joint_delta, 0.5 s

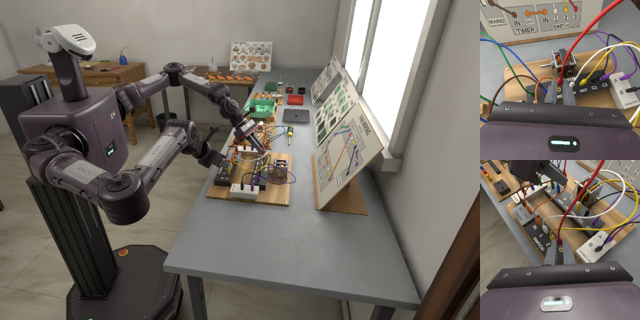R joints 86 34 -81 114 -57 -24 115, 514 52 109, 49 51 -71, 72 -69 0, 10. L joints 110 53 -113 99 -39 -5 -70, 655 178 110, 63 -32 -71, -46 -89 0, 10. Torso joints 595. Base. Camera 606 -853 657, -3 86 -50, 100 3 -1

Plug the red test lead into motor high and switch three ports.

R483502490496520488481490 L483498496498517487494490 B500500500
